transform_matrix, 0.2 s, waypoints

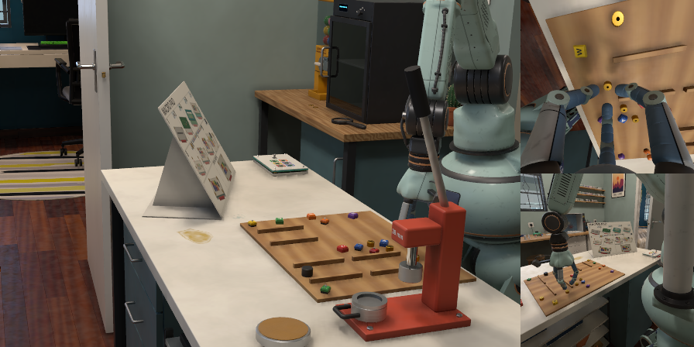R 300 289 56, -1 -1 -100, 78 -63 0, 28, tips 0 -22 147, 19 11 146, -19 11 147. Base. Camera 1094 1587 590, -32 -91 -26, -95 32 2
matrix: 0.625 0.780 -0.006 0.300 0.780 -0.625 -0.005 0.289 -0.008 -0.001 -1.000 0.056; gripper: 0.028; thumb: 0.000 -0.022 0.147; index: 0.019 0.011 0.146; middle: -0.019 0.011 0.147
base: 0.000 0.000 0.000

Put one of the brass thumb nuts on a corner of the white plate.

matrix: 0.631 0.776 -0.003 0.300 0.776 -0.631 -0.005 0.289 -0.006 0.001 -1.000 0.048; index: 0.019 0.011 0.147
